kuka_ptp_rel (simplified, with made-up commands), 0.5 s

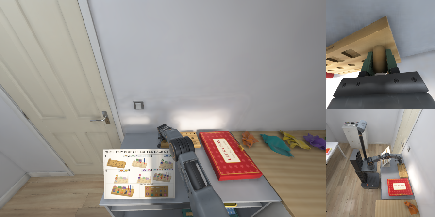R joints -16 71 52 -16 40 -140, 707 157 57, 34 -8 -94, 23 97 0, 28. Torso joints 578. Base. Camera 30 167 808, 85 1 -53, 1 -100 0

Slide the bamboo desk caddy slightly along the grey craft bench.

PTP_REL {A1 0.02, A2 -2.28, A3 4.54, A4 -0.19, A5 -2.54, A6 -0.92}
GRIP(22.7)
